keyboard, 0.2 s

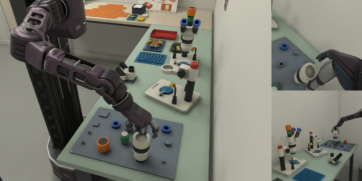R 18 512 485, 0 100 0, 96 0 -29, 78, tips 13 -6 104, 20 84 106, 5 84 105, -8 34 55, -19 34 49. Base. Camera 651, 0 59 81, 100 0 0

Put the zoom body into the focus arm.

> d1 f5
